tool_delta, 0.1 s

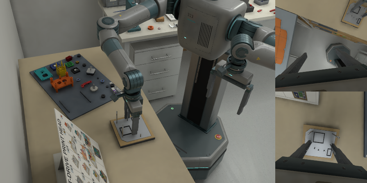R 10 1002 921, -1 100 0, -34 0 94, 92. L 375 792 859, 0 100 0, -74 0 67, 128. Base. Camera 1043, 3 66 75, 100 -4 0

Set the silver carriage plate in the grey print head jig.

R500500503499500500490 L500500500500500500500 B500500500
